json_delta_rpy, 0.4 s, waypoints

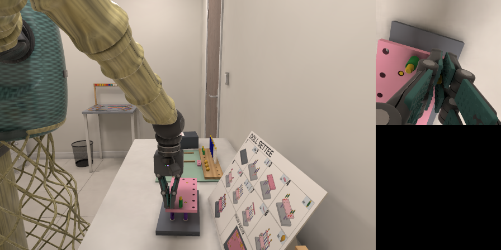R 525 -406 104, 0 0 -100, -96 28 0, 4. Base. Camera 412 -1042 493, 25 94 -25, 97 -25 0

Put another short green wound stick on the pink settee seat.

{"arm": {"position": {"x": 0.1, "y": 0.5, "z": -5.5}, "rotation": {"roll": 0.2, "pitch": 0.2, "yaw": 0.0}, "grip": 0.02}}
